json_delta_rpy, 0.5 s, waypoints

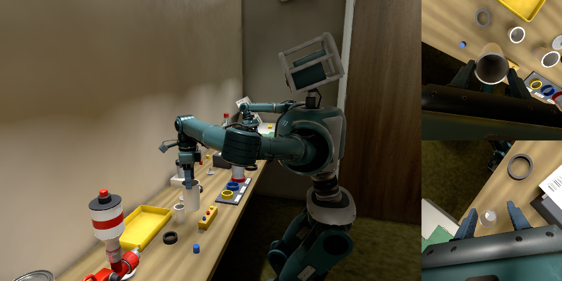R 340 -524 142, -32 33 -89, 70 72 1, 58. L 429 296 209, 0 1 -100, 26 -96 -1, 64. Base. Camera 66 1090 606, 32 -91 -28, -95 -32 -5

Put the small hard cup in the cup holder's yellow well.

{"right": {"position": {"x": -0.9, "y": -29.6, "z": -34.4}, "rotation": {"roll": 1.1, "pitch": 2.0, "yaw": -0.8}}, "left": {"position": {"x": -17.7, "y": -126.6, "z": 16.0}, "rotation": {"roll": -0.3, "pitch": 0.3, "yaw": 0.2}}, "base": {"forward": -0.1, "left": 0.1, "turn_left": 0.0}}
